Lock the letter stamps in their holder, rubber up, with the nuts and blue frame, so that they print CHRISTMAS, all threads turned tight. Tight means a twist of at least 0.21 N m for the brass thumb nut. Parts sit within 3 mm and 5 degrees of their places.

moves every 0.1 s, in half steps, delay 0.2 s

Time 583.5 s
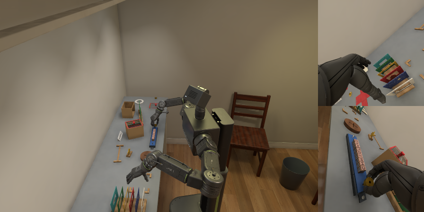C530 R487792660500600500423500436020t512522604i520554605m506555605r492537547l482535542e574731668 L469739457500600500600500496081t513510603i518411604m503410605r489410602l476412586e558702418

hold
Rt501508498
Rt501509498
hold
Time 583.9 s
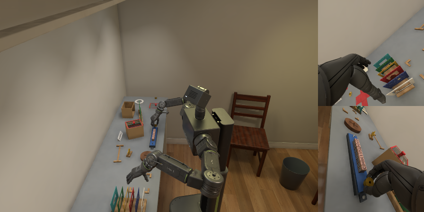C530 R487792660500600500423500436020t512522604i520554605m505555605r492537547l482535542e574731668 L469739457500600500600500496081t513510603i518411604m503410605r489410602l476412586e558702418

R501500499
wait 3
R499498499497500500500
R496500499496498499500
R496506499
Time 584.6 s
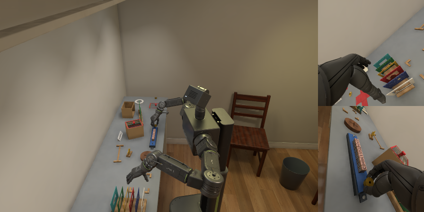C530 R487792660500600500423500436021t512522604i520554605m505555605r492537547l482535542e574731668 L469739457500600500600500496081t513510603i518411604m503410605r489410602l476412586e558702418

R499512499
R500516500
R501518499
R501514499
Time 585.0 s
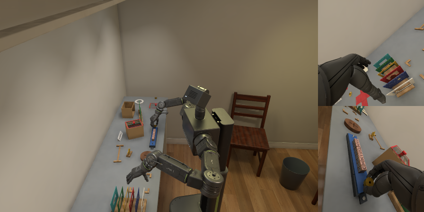C530 R486793660500600498424499435021t512522604i520554605m505555605r492537547l482535542e573731669 L469739457500600500600500496081t513510603i518411604m503410605r489410602l476412586e558702418

R503508500500506500500
R503504500500528500500
R500500500500554500500e530490492
R500500500500574500500t500510498
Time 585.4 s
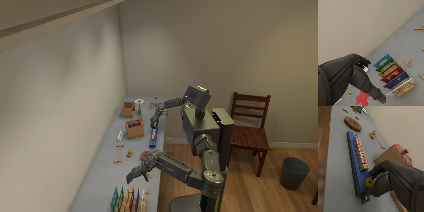C530 R486796660501600498423499437020t512521604i520554605m505555605r492537547l482535542e572732669 L469739457500600500600500496081t513510603i518411604m503410605r489410602l476412586e558702418

R500498500499578501500e530480492
R500498500499558501500
hold
hold
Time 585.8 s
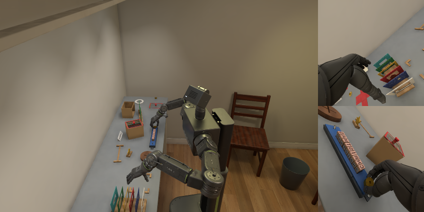C530 R486796660501600498404500471020t512522604i520554605m505555605r492537547l482535542e577729668 L469739456500600500600500496081t513510603i518411604m503410605r489410602l476412586e558702418

Rt501509498i500497499m500496499
Rt501508498
hold
Rt500504499i500499499m500498499
R494498500501502501500t500501500i499500500m500500499
R490498499t500499500i500501500m500501500
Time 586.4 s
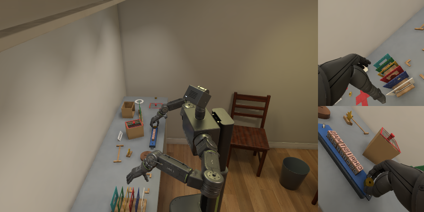C530 R486796660500600498402500480021t511521604i520553605m505555605r492537547l482535542e578728667 L469739456500600500600500496081t513510603i518411604m503410605r489410602l476412586e558701418

R487498499503500500500t500499500i500502500m500502500
R487498490503500500500t500500499i500503500m500503500
R490498479t500501499i500504500m500504500
R490498473m500502500
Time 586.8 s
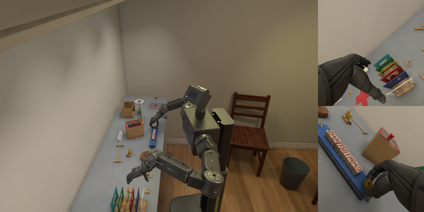C530 R484796660500600499402500480028t512515605i520555605m505557605r492537547l482535542e577728668 L469739457500600500600500496081t513510603i518411604m503410605r489410602l476412586e558701418

R484498473
R476498482t501508499
R467500496t501510499
R468500513t500512499e469504509
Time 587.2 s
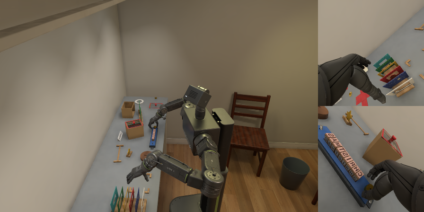C530 R482796656500600500402500480036t511510604i520558605m505559605r492537547l482535542e575728668 L469739457500600500600500496081t513510603i518411604m503410605r489410602l476412586e558702418

R475500529t497512499
R488500538t493511499
R507502542
R523502533t490499500
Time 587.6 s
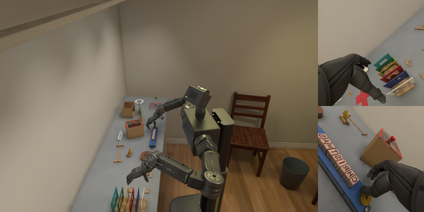C530 R477796657500600499402500481024t519522604i520558605m505559605r492537547l482535542e570728670 L469740456500600500600500496081t513510603i518411604m503410605r489410602l476412586e558702418

R532502519t492495501
R533502501t494491501
R529500484t497489502
R521500470t500491501e518504493
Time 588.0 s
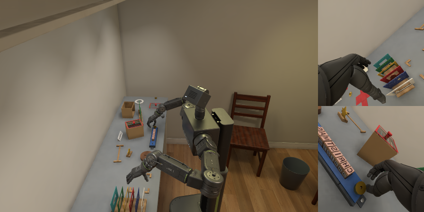C530 R480796663500600499402499480020t508526603i520558605m505559605r492537547l482535542e572728669 L469739457500600500600500496081t513510603i518411604m503410605r489410602l476412586e558702418

R512500464t504492501e511508494
R501498462t507495501
R489498468t511499501
R477498481t512504501
